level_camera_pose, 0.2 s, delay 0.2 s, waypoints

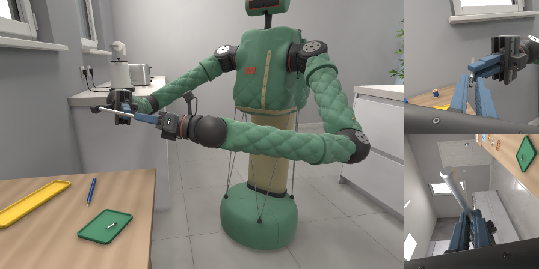R -223 153 662, 42 3 -91, -16 99 -4, 8. L -179 157 642, -96 -14 25, 18 39 90, 13. Camera 348, 0 31 95, 100 1 0
R444538415542503409484599496008 L455539411404486525518539590013

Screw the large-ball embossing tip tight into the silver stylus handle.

R444538416542502409485599495000 L455539411404486525522520596012
